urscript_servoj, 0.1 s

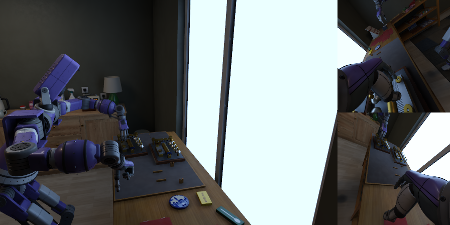R joints 115 82 -88 83 122 -71 -63, 471 -430 206, 0 0 -100, 54 84 0, 47, tips 15 4 124, 15 89 126, 7 43 74, -10 40 66. L joints 111 65 -96 86 123 -62 -71, 502 288 128, 0 1 -100, -18 98 1, 36, tips 15 -21 125, 24 -73 126, 6 -72 125, -10 -40 66. Torso joints 420. Base. Camera 453 -1262 748, 25 93 -27, 97 -26 0
servoj([2.0151, 1.4362, -1.5438, 1.4412, 2.1281, -1.2333, -1.0941]) # right
rq_move(129) # right
set_thumb([0.015, 0.004, 0.124]) # right
set_index([0.015, 0.089, 0.126]) # right
set_middle([0.007, 0.043, 0.074]) # right
set_ring([-0.010, 0.040, 0.066]) # right
servoj([1.9381, 1.1384, -1.6774, 1.4967, 2.1486, -1.0843, -1.2426]) # left
rq_move(158) # left
set_thumb([0.015, -0.021, 0.125]) # left
set_index([0.024, -0.073, 0.126]) # left
set_middle([0.006, -0.072, 0.125]) # left
set_ring([-0.010, -0.040, 0.066]) # left
set_torso([0.420])
set_base([0.000, 0.000, 0.0000])

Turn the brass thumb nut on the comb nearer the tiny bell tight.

rq_move(130) # right
set_thumb([0.015, 0.005, 0.124]) # right
set_index([0.015, 0.090, 0.126]) # right
servoj([1.9483, 1.2124, -1.7039, 1.6585, 2.0041, -0.8742, -0.8752]) # left
rq_move(159) # left
set_middle([0.007, -0.073, 0.125]) # left
set_ring([-0.010, -0.041, 0.065]) # left
set_base([0.000, 0.000, 0.0001])
